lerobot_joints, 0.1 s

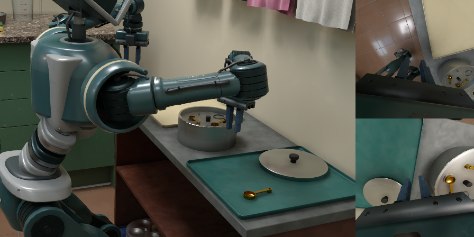R joints 105 34 -103 96 -78 84 45, 477 -138 870, 0 0 -100, -26 97 0, 22. L joints 98 71 -70 123 -72 111 -72, 340 296 970, 1 0 -100, 79 -61 1, 27. Torso joints 266. Base. Camera -472 -1311 1441, 50 79 -35, 85 -52 6
{"right_j1.pos": 104.8, "right_j2.pos": 34.1, "right_j3.pos": -103.3, "right_j4.pos": 96.1, "right_j5.pos": -78.4, "right_j6.pos": 83.9, "right_j7.pos": 45.0, "right_grip.pos": 20, "left_j1.pos": 97.9, "left_j2.pos": 70.9, "left_j3.pos": -70.1, "left_j4.pos": 123.0, "left_j5.pos": -72.4, "left_j6.pos": 110.8, "left_j7.pos": -72.2, "left_grip.pos": 25, "t1.pos": 265.8, "forward.pos": 0.0, "left.pos": 0.0, "turn_left.pos": 0.0}

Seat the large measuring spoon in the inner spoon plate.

{"right_j1.pos": 106.7, "right_j2.pos": 43.1, "right_j3.pos": -106.0, "right_j4.pos": 102.1, "right_j5.pos": -79.2, "right_j6.pos": 83.1, "right_j7.pos": 46.3, "right_grip.pos": 20, "left_j1.pos": 98.0, "left_j2.pos": 70.8, "left_j3.pos": -70.0, "left_j4.pos": 122.9, "left_j5.pos": -72.3, "left_j6.pos": 111.0, "left_j7.pos": -72.1, "left_grip.pos": 25, "t1.pos": 264.9, "forward.pos": 0.0, "left.pos": 0.0, "turn_left.pos": 0.0}
